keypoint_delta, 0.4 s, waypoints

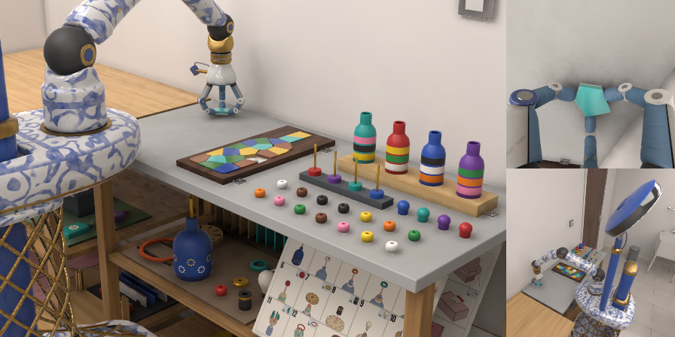R -90 700 2229, 0 100 1, 86 0 51, 44, tips 0 -31 132, 26 14 132, -26 14 132. Base. Camera 708, 0 36 93, 100 0 0

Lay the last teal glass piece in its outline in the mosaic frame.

R506470476511499509487500491t500501499i497498499m503499499
